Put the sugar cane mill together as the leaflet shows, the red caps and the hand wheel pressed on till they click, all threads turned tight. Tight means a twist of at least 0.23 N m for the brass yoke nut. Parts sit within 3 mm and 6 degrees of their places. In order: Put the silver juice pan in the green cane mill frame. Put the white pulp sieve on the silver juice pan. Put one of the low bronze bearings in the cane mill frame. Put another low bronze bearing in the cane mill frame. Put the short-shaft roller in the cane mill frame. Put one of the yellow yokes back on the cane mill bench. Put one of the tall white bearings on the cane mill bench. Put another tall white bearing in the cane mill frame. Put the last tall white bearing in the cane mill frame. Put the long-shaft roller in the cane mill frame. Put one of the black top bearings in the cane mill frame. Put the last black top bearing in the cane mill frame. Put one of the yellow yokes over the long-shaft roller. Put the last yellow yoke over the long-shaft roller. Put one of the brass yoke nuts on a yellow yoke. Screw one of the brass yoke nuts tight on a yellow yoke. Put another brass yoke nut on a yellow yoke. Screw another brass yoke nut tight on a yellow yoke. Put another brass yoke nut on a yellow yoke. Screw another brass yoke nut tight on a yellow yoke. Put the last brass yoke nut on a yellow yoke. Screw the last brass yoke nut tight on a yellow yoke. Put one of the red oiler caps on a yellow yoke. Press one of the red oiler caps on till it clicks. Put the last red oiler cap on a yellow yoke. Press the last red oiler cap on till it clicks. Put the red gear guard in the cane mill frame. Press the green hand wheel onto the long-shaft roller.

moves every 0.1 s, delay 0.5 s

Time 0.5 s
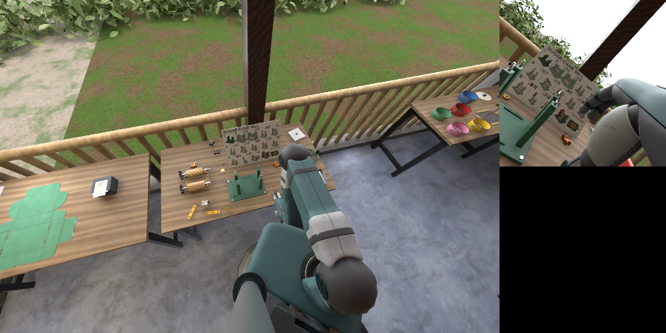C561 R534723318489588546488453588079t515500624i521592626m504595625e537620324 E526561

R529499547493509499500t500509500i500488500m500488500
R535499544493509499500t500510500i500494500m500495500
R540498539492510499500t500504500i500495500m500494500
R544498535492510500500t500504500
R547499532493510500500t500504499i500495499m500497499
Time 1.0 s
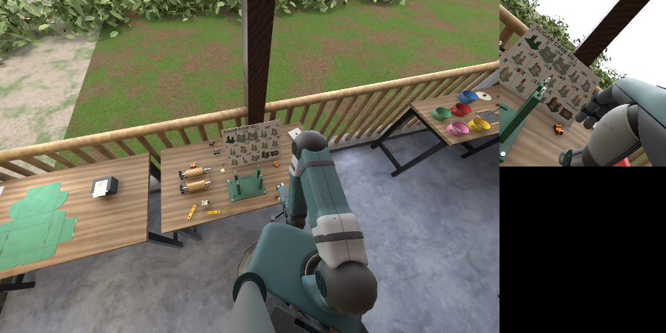C561 R541722334495593537497463593039t515519624i521573626m504574625e545605325 E526561

R549499529493510500500t501516495i499489496m500494497
R550499527493510501500t500501500i500501500m500500499
R551499524494510501500i500504501m500501501
R553499522494509501500
R554499519494509501500t500497501
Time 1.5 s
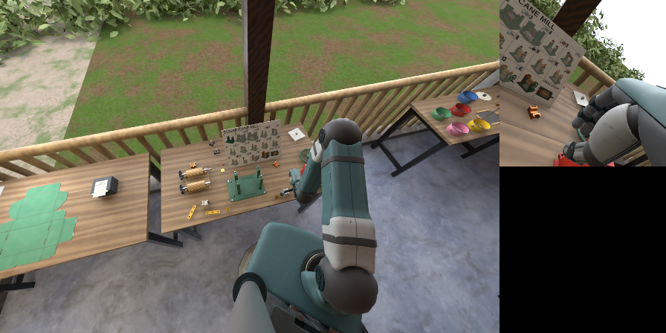C561 R562722356501597524513476596020t515528625i521563626m504563626e560591322 E526561

R555499516494509501500
R555500513494509501500
R553500511494508502500
R545499508496507501500
R534499504497505501500
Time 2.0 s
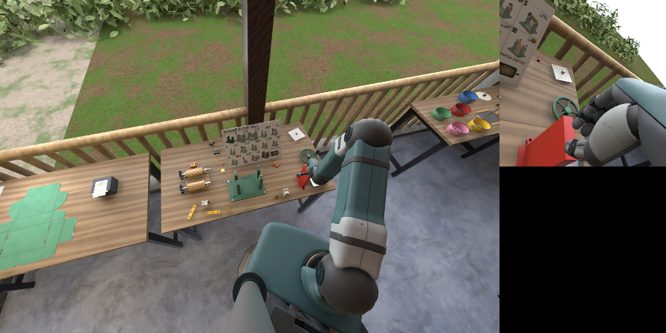C561 R588722369502599511531489594017t515531624i521563625m504563625e575587318 E526561

R521500501
hold
hold
R501499500500500500500
hold
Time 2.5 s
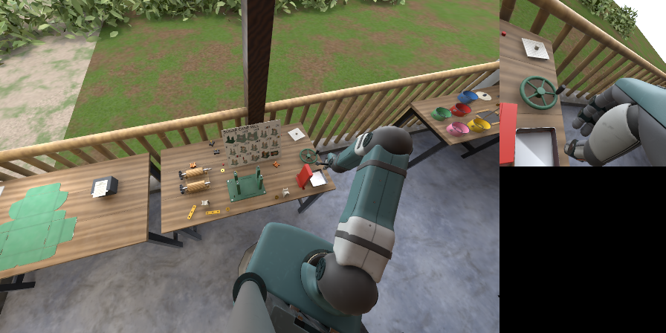C561 R614722375500600501545499589017t515531625i521563626m504563625e587589314 E526561

hold
hold
hold
Re499500499
hold
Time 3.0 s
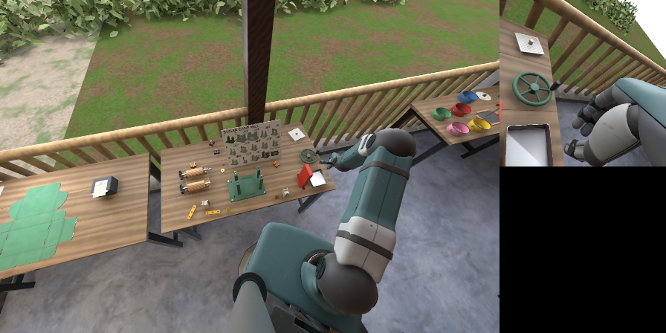C561 R618722375500600500546500589017t515531625i521563626m504563625e590590313 E526561

Re499500498
Re499501498
Re499501497
Re498501497
R500499500e498501497
Re498501496
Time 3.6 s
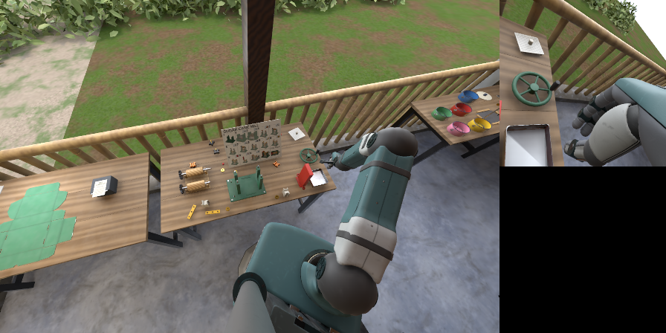C561 R618720375500600500546500589017t515531625i521563626m504563625e590589313 E526561

Re498502496
Re497503495
Re497503494
Re497503494
Re497503494
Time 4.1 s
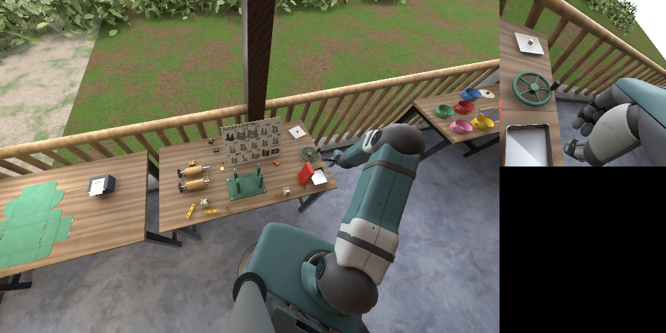C561 R618715375500600500546500589017t515531625i521563626m504563625e589584312 E526561

Re497504493
Re496505492
Re496505492
R500499500e496505492
Re496505492
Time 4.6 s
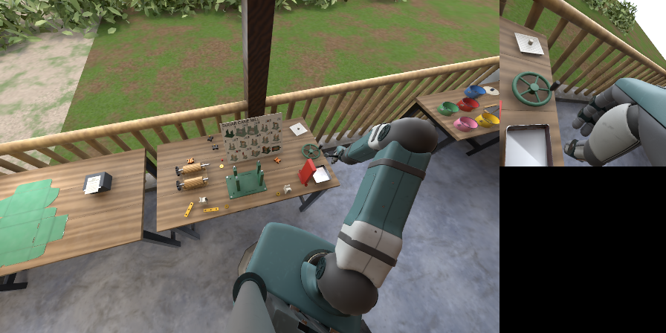C561 R618705375500600500546500589017t515531625i521563626m504563625e588576309 E526561

Re496506492
Re496506492
Re496506492
Re496507492
Re495507491
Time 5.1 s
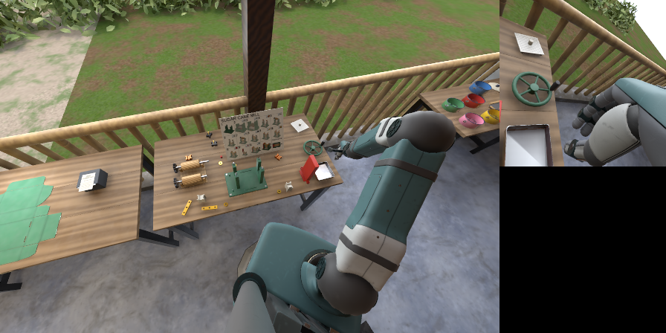C561 R618694375500600500546500589017t515531625i521563626m504563625e586567305 E526561

Re495508491
Re495508491
Re495508491
Re495509491
Re495510491
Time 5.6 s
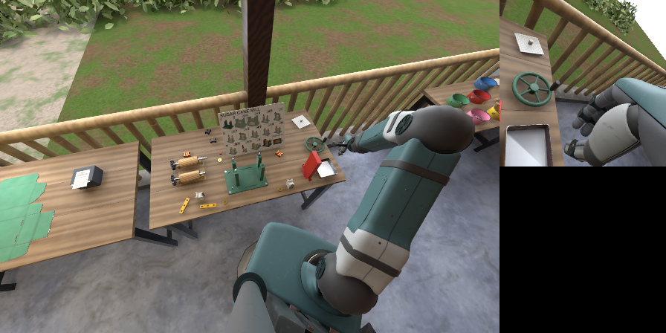C561 R618684375500600500546500589017t515531625i521563626m504563625e584561301 E526561

R500500500e495510490
Re495511490
Re495511490
Re495511490
Re495512491
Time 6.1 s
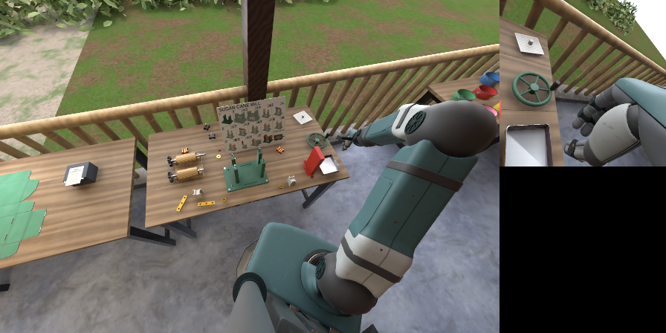C561 R618672375500600500546500589017t515531625i521563626m504563625e581554296 E526561

Re496511492
Re496509493
Re497508494
R500501500e497508495
Re498507496
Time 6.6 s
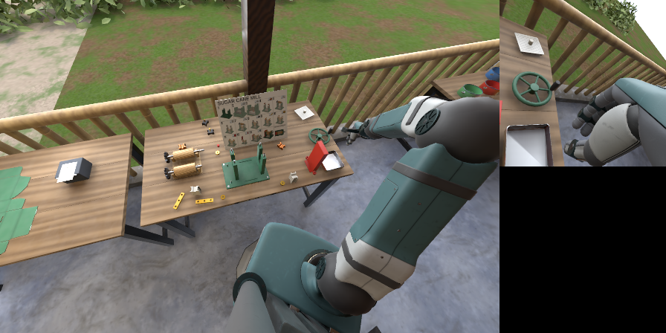C561 R618661375500600500546500589017t515531625i521563626m504563625e578548290 E526561

Re498506496
hold
Re499504498
hold
R500501500
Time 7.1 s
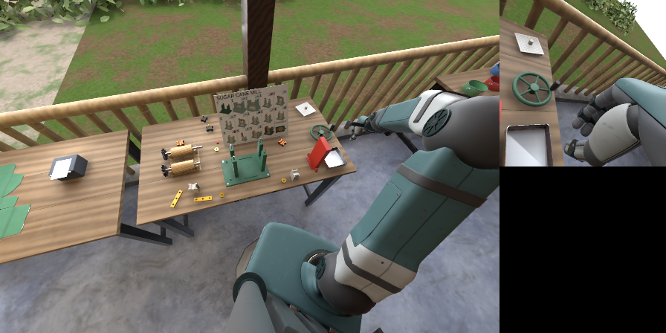C561 R618653375500600500546500589017t515531625i521563626m504563625e576545287 E526561

hold
hold
hold
R501506500497497500500
R501511501493494499500
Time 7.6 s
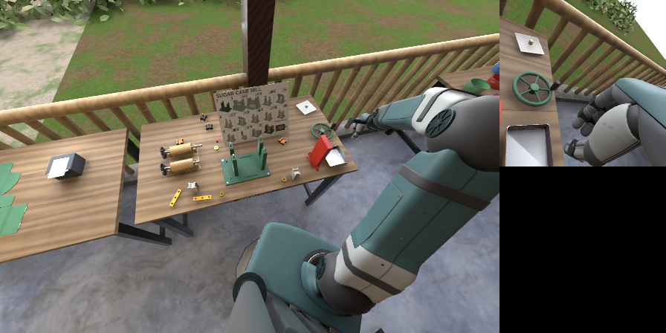C561 R618650375500600500546500589017t515531625i521563626m504563625e575544285 E526561

R502517503489491499500
R502521504487489499500
R502524504486487499500
R502524503486486500500
R502524503486486500500
R502523503487486501500
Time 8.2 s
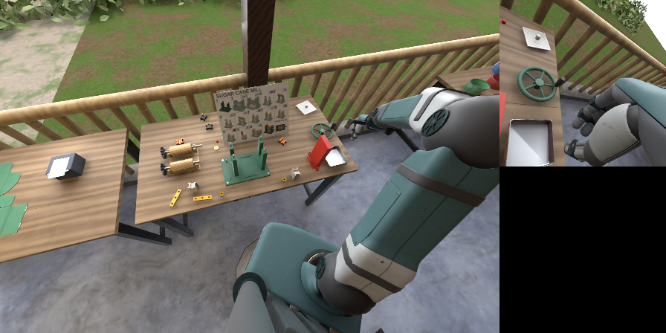C561 R618653375501600493541506591017t515531625i521563626m504563625e576546287 E526561

R502524503487486501500
R502524503487486502500
R502524503488485503500
R502524503488485503500
R502524503489486503500
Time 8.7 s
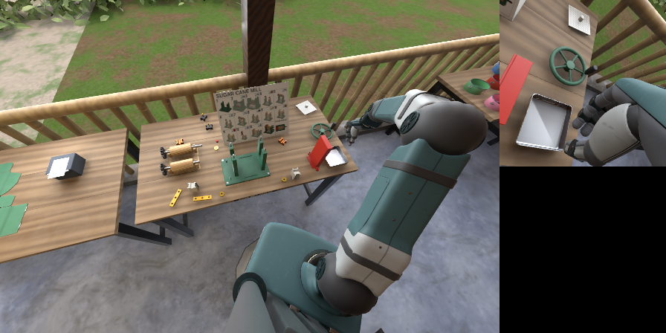C561 R619664376506595470520528594017t515531625i521563626m504563625e581557298 E526561

R502522503490487504500
R501517502492489503500
R501512501494493502500
R500506500497496501500
hold
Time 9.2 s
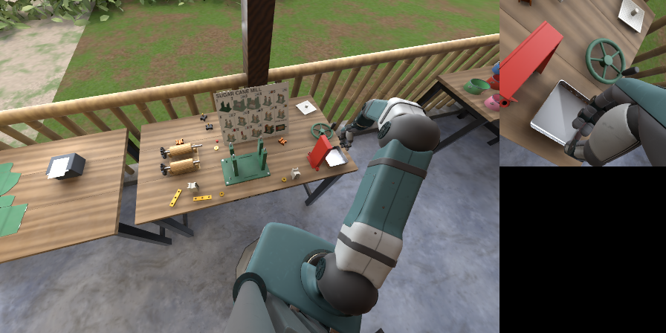C561 R621678377514585449491552585017t515531625i521563626m504563625e586574308 E526561

R500500500500500500500
hold
hold
R503510496500501500500
R506522492
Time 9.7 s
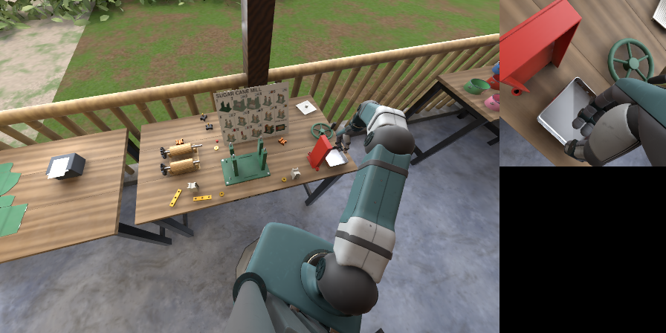C561 R621685377518580443476560576017t515531625i521563626m504563625e588588314 E526561

R508535489500502500500
R509540488500503500500
R508537490
R506530493
R503524496
R500519498
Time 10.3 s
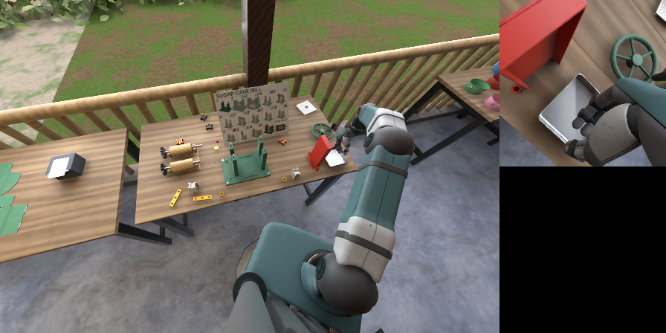C561 R623689376517580442477560576017t515531625i521563626m504563625e589590314 E526561

R500511500
R500503501501501500500
hold
R500501499500500500500
Rt500506500i500494500m500496501
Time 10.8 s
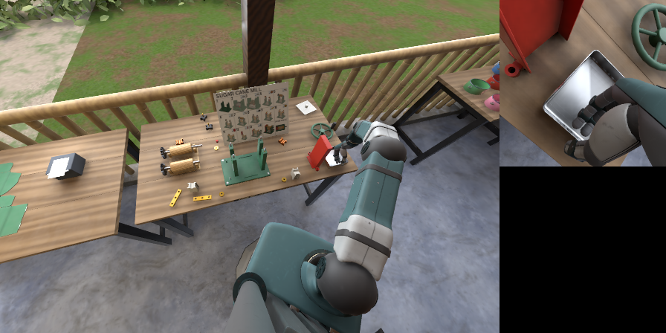C561 R626706371516580442479560577017t515531625i521563626m504563625e592600314 E526561

Rm500496500
Rt500506500i500494500m500495500
Rt500501500i500494500m500494500
Ri500494500m500495500
Rt501509497i500494498m500498499
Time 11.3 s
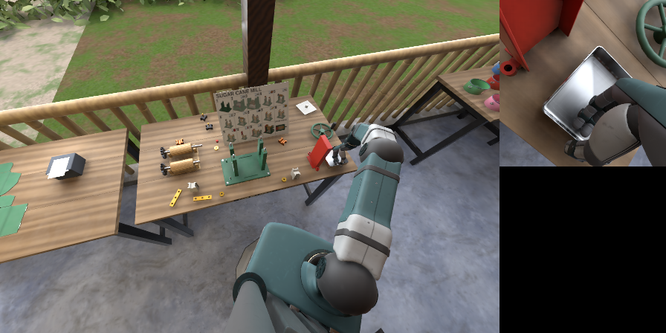C561 R626710371516580442480560577016t515531625i521563626m504561625e592602315 E526561

Rt503528489i499486493m500494496
Rt506542477i498477486m501489493
R500498501t506544474i498474485m501486492
R499489501
R499479502
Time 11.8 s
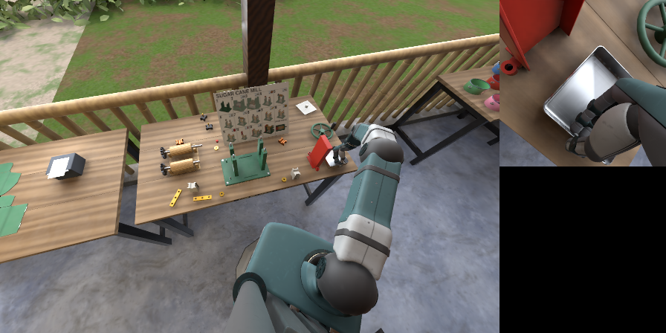C561 R626710371516580442480560577006t515534625i521555626m504555626e592602315 E526561

R498470504m499486492
R498465506t506540476
R497458509499499500500
R497453513500498500500t506537478i498473485
R496451516
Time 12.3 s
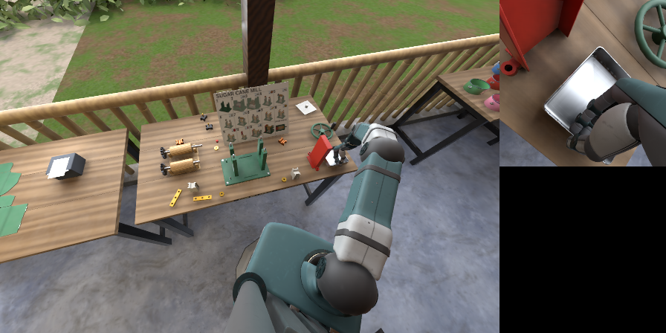C561 R626708371516580443480560578001t516538624i521553624m506555625e592600315 E526561

R495451519502500499500t506533480i498471483m501484491
R491453523505501498500t506531482i498469482m501482490
R488456527507503497500
R486458529509504497500
R483461529511505497500
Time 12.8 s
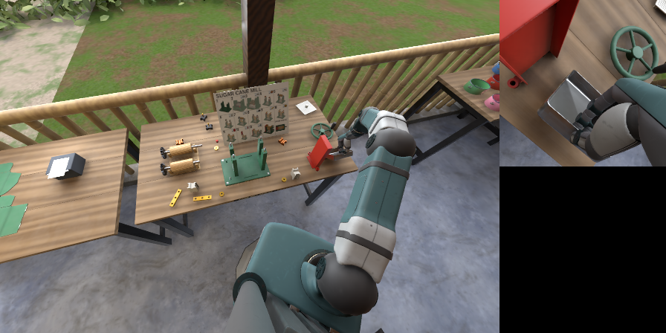C561 R625688376517580443479560577000t515544622i521555625m504555625e590589313 E526561

R475465524513505497500
R466471517516506497500
R459479508517506498500
R456488499517506499500
R455495493518506500500
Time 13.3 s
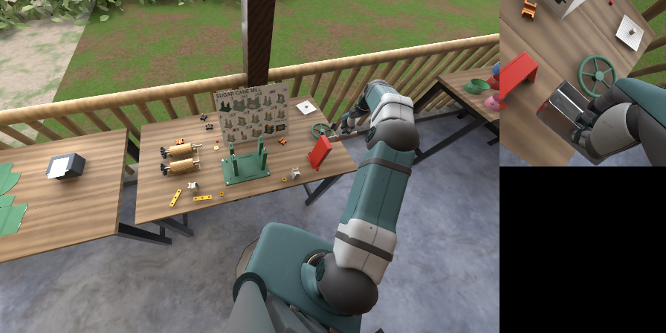C561 R621666387518584449483554583000t515545622i521555626m503556625e584581313 E526561

R455498489518505501500
R455499486517505502500t506530482i498469481m502482489
R457500486517505504500
R459501485517504505500
R460500484517503505500
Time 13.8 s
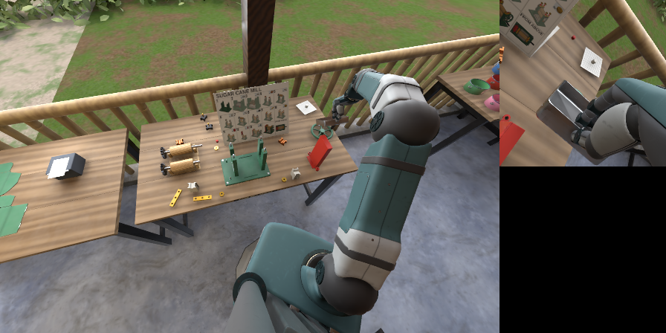C561 R602651397518595474495527596000t515545622i521555626m504556625e572560305 E526561

R462500483517503506500
R466500484515502506500
R474500488511501505500
R483500492508501504500
R491500496
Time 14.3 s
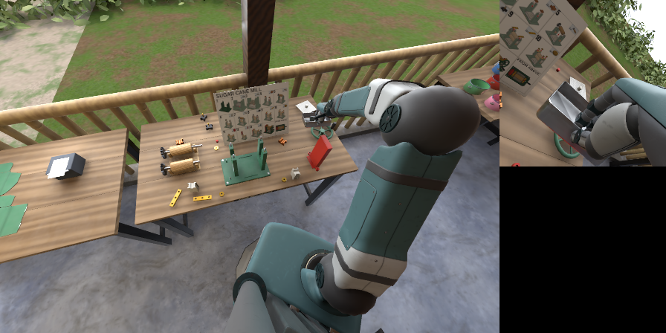C561 R579651391512599505504495600000t515545622i521555626m502556625e562545291 E526561

R497500498501500501500t506530483m504482488
hold
hold
B499500499
B491500494
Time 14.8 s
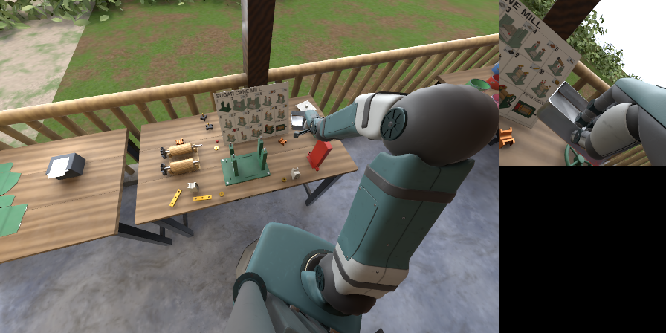C561 R564650385504596527508473596000t515545622i521555626m502555625e557541286 E526561

R500499500501500500500 B476500485
B460501475
R499497496 B451501468
Rt505529484i498469481m502481488 B449502467
R501500501 B454501470
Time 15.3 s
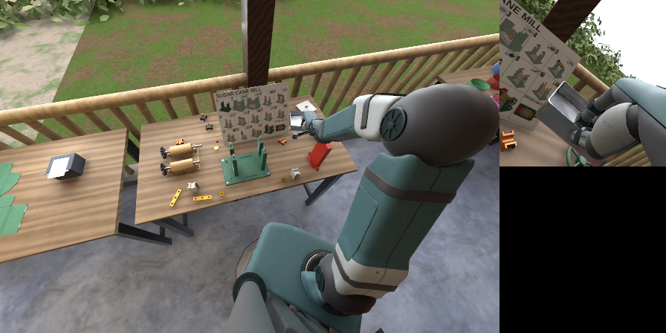C561 R562651384503596529509471595000t515545622i521555626m503555625e556541285 E526561

B465501478
R500500501 B481500489
B497500502
B508500519
B513501530
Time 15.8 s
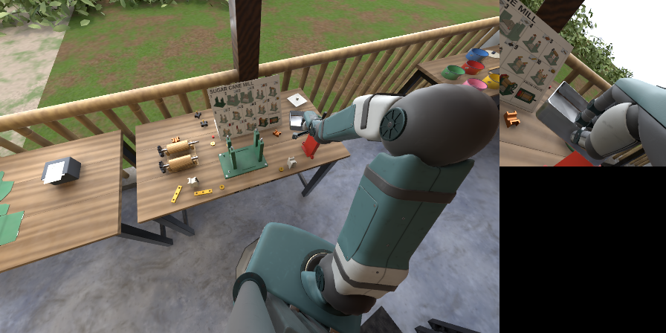C561 R562650385503596529509471595000t515545622i521555626m503555625e557541286 E526561

R498499500 B512501530
B506500516
R501499499
hold
hold
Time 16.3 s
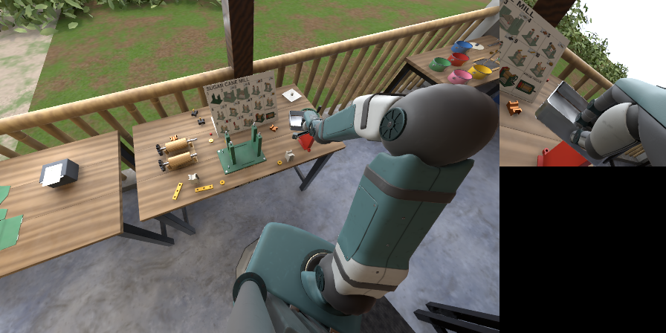C561 R562651385503596529509471595000t515544622i521555626m506555625e556541286 E526561

hold
R496507491t505528484i498468480m500481487
R492514480500499500500
R487522471500498500500
R484528465500497500500
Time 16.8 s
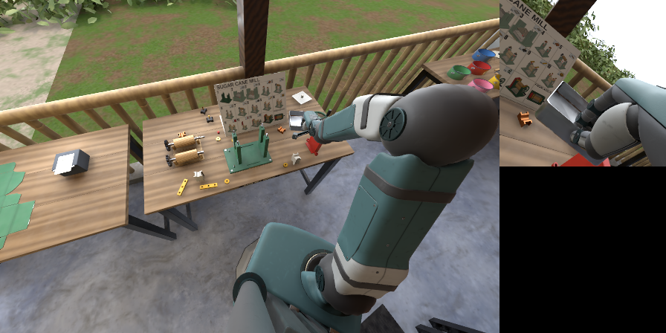C561 R562650385503596529509471595000t515544622i521555625m506555625e556541286 E526561

R483532461500497500500
R483532460500497500500
R481532461500496500500
R477532464500494500500
R470531470500492500500
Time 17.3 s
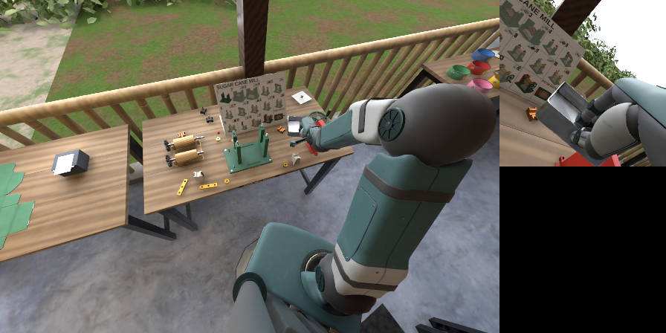C561 R559656377502596529508471595000t515544622i521554625m503555625e556541286 E526561

R463529476500491500500t505528485
R456525483500489500500
R452521489500488500500
R451518492500487500500
R453516493500488501500
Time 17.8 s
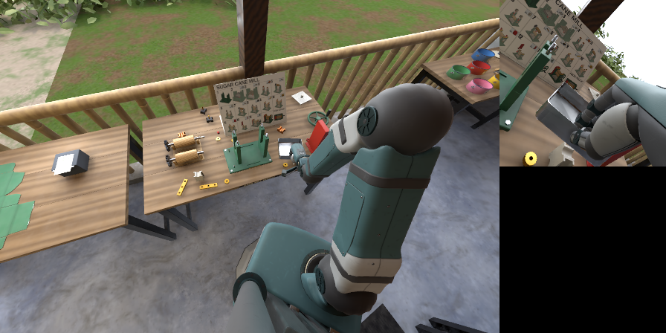C561 R549674357500596529500471596000t515544622i521554625m503555625e552546293 E526561

R463512493500491501500
R474508494500494501500
R486504496500496500500
hold
R499499500501500501500
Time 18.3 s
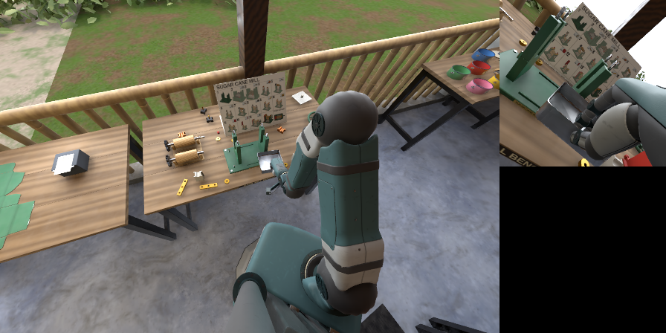C561 R526687348495596529480471594000t515544622i521554625m503555625e539557303 E526561

hold
hold
R499507502504499500500i498468479m502481486
R498514506507499500500
R497520513510499501500
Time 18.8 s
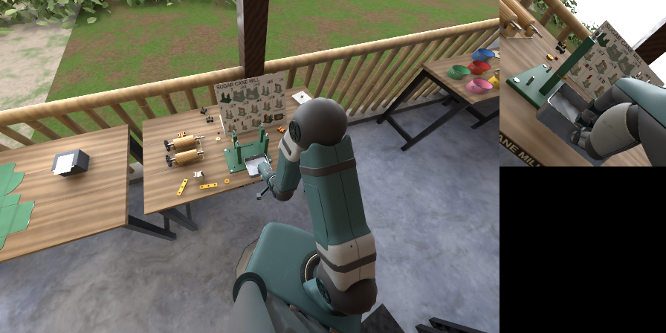C561 R515691346492596527471471591000t515544622i521554625m503555625e532561305 E526561

R495522519511499501500
R492516525507499501500
R490508529503499500500
R490504531
R490503532501500500500
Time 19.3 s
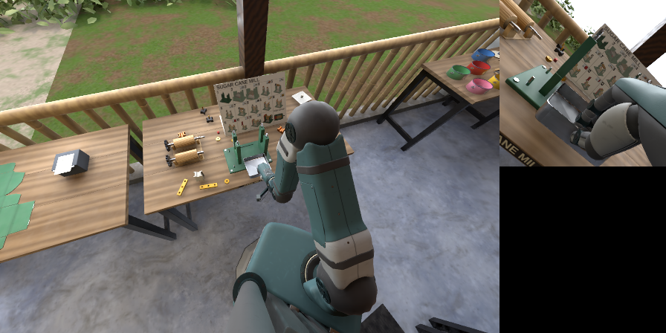C561 R514694347491594533470466589000t515544622i521554625m504555624e530566308 E526561

R490502532
R491503529
R494507520
R497510511
R499510504
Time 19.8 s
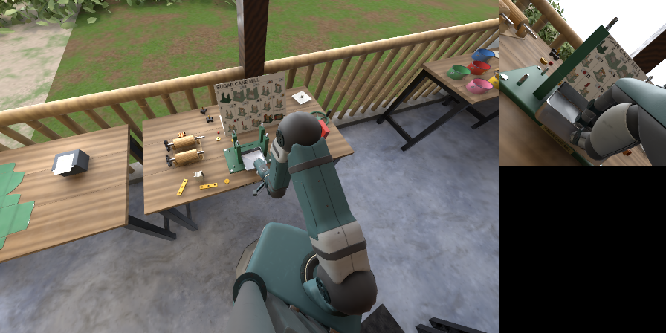C561 R510701360490590542469457585000t515544622i521554625m504555624e528578314 E526561

R500508501
hold
hold
R501498499
R501495499500499499500
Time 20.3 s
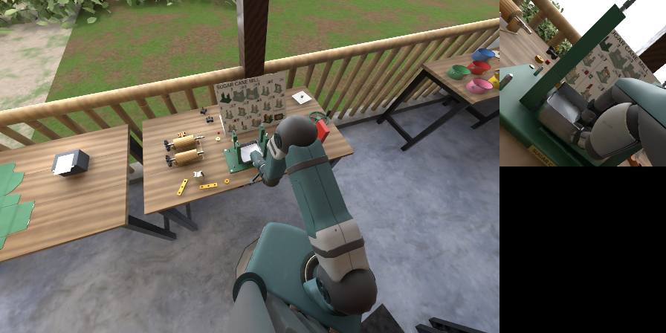C561 R506705374489590542469457585000t515544622i521554625m504555624e528583316 E526561

R502496499500499498500
R502499498500499498500
R501502499501499498500
R500503500
R500503500
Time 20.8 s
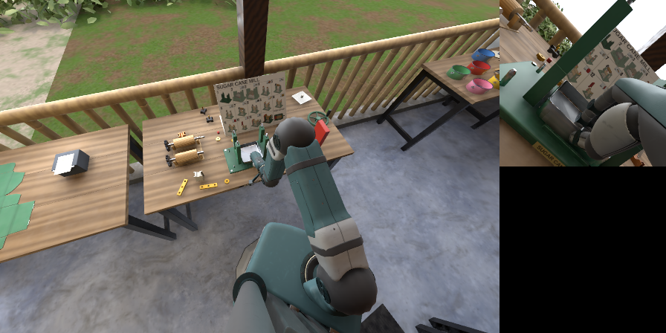C561 R506707374489590542469457585000t515543622i521554625m504554624e528584317 E526561

hold
hold
R501498500
R501495501499500499500i498467479m501481487
R501497502
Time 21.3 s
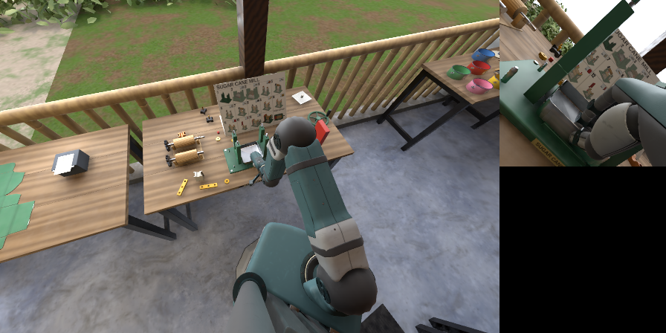C561 R506707374492590542467457584000t515543622i521554625m504554624e528584317 E526561

R502500502500500499500
R501503502500500499500
R501504501
R501503500
hold
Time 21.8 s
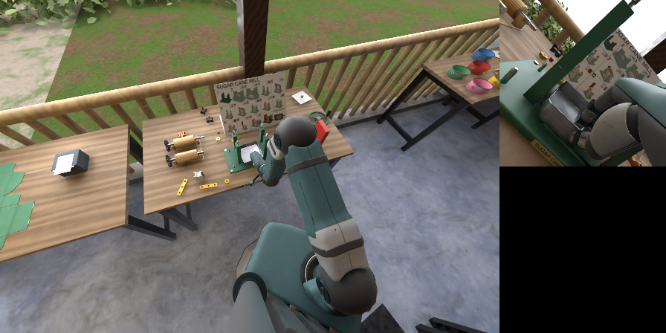C561 R506706374492591541466459585000t515543622i521554625m504554624e528583316 E526561

hold
R500500500
R499499500
R499500500
R500502499
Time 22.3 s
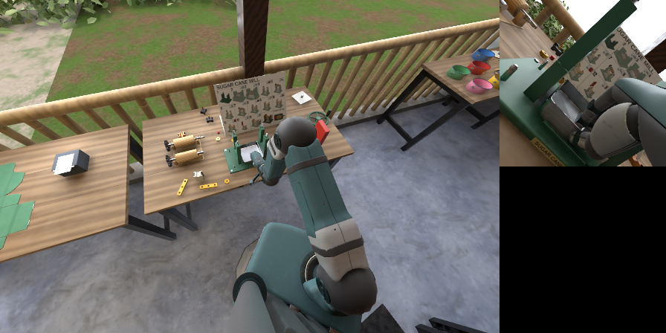C561 R506707375493591541466459585000t515543622i521554625m504554624e528583317 E526561

R500502500
R500502500
hold
hold
R500500500500500500500
hold
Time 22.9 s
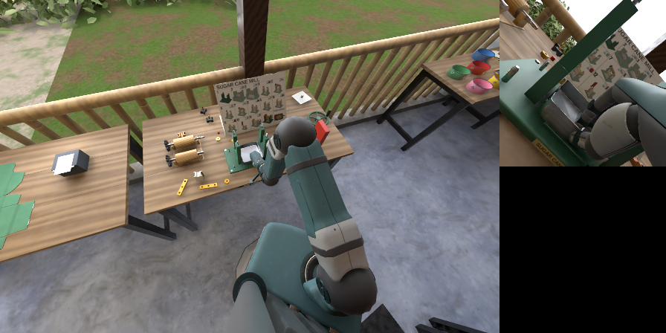C561 R506707375492591541466459585000t515543622i521554625m504554624e528583317 E526561

hold
hold
R500500500
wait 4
R501500500500500500500t502516493i499482491m501490494
Rt500501500i500499500m500499500
